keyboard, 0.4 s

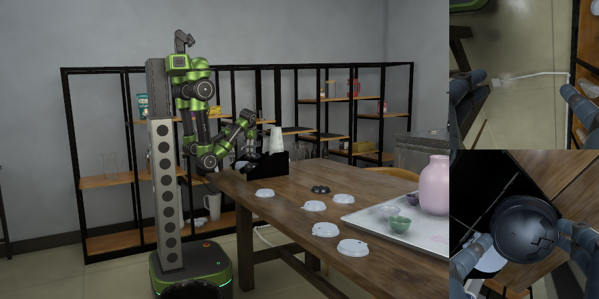R 148 364 1958, 0 100 -1, -33 -1 -95, 75, tips 0 -47 145, 12 46 146, -12 46 146. L 26 492 2467, 0 100 0, -15 0 99, 88, tips 0 53 146, 12 -52 147, -12 -52 147. Base. Camera 1276, -1 17 99, 100 5 0

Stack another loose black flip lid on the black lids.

R> f31 w7 x15
